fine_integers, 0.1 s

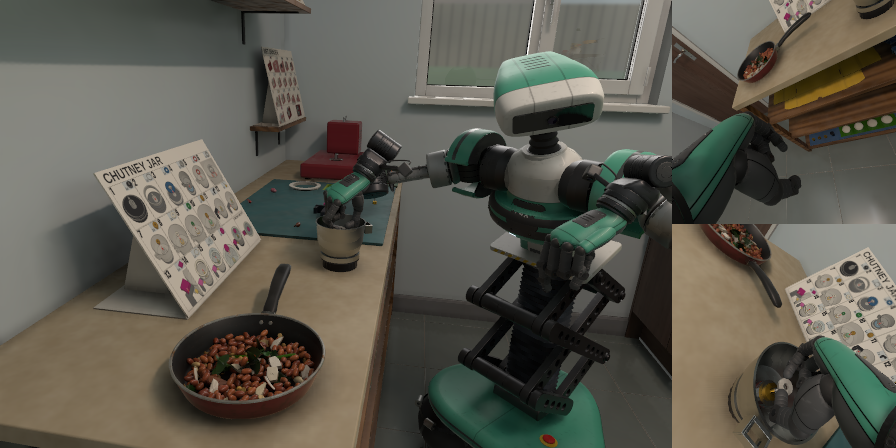R 590 -194 886, 5 -10 -99, 100 -2 5, 7, tips 18 31 106, 18 62 108, 6 44 65, -10 42 58, -22 41 53. L 475 272 912, 0 -1 -100, -90 43 0, 22, tips 15 -21 124, 15 -73 126, 6 -43 74, -10 -40 66, -21 -39 59. Base. Camera 1206 612 1244, -57 -76 -32, -81 59 3
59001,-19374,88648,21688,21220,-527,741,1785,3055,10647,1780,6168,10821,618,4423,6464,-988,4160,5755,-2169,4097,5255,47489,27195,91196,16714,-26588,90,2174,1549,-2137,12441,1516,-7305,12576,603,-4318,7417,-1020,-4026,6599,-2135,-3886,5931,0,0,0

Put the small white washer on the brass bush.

59025,-19366,88104,21725,21244,-517,0,1745,3241,10483,1830,5660,10577,617,4425,6456,-1003,4107,5799,-2137,4098,5253,47470,27205,91181,16715,-26590,88,2185,1541,-2149,12441,1575,-7339,12573,589,-4356,7385,-1023,-4028,6616,-2118,-3936,5844,-14,-1,0
